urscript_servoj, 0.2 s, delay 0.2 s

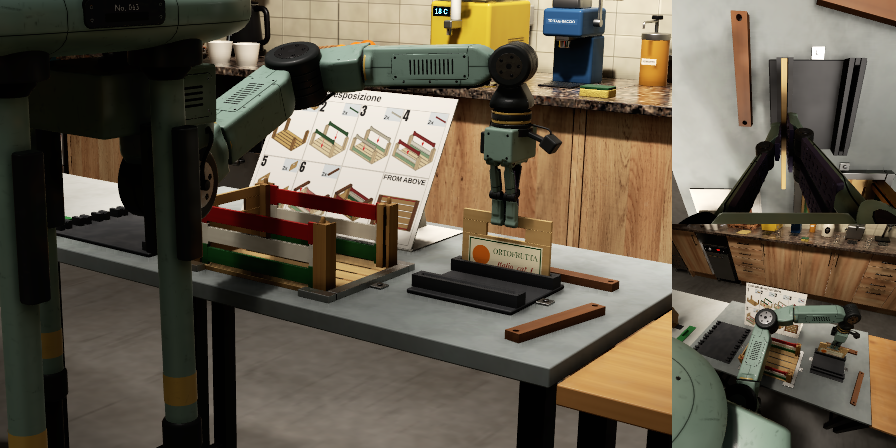R joints -13 110 88 85 71 93 16, 704 -288 107, 1 0 -100, -100 -2 -1, 5. Torso joints 590. Base. Camera -872 -1167 522, 77 60 -24, 62 -79 1
servoj([-0.2353, 1.9127, 1.5424, 1.4900, 1.2390, 1.6227, 0.2822])
rq_move(244)
set_torso([0.590])
set_base([0.000, 0.000, 0.0000])

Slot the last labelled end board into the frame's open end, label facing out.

servoj([-0.2272, 1.9531, 1.5086, 1.4457, 1.2047, 1.6724, 0.3011])
rq_move(255)
